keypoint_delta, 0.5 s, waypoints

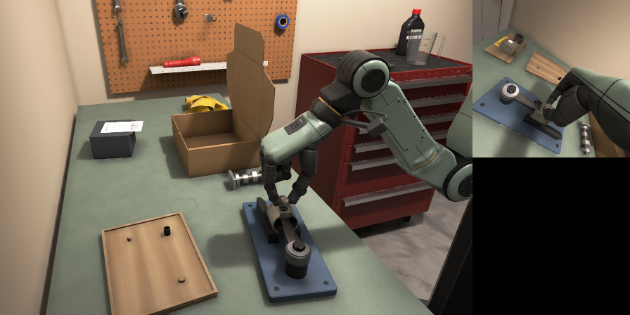R 96 379 550, -1 100 0, -99 -1 -15, 4, tips 20 39 148, 22 69 150, 8 54 76, -13 52 67. Base. Camera 490, 1 47 88, 100 -1 0

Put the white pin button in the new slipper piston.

R499512501495500498504500500t501508498i501492498m500500500r500500500 B500500500
